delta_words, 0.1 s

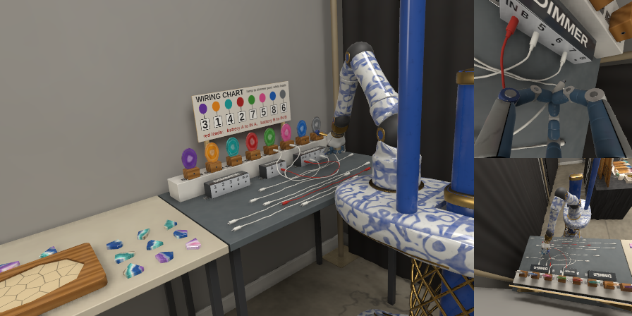R 428 456 1581, -2 76 64, 87 -31 39, 0, tips 0 -9 133, 5 3 130, -7 6 133. Base. Camera 1347, -3 26 96, 99 11 0

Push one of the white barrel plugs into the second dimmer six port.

R left 24 down 16 away 14 tipaway 2 ccw 16 tipleft 1 open 1t500514489i486492487m518487482 B500500500
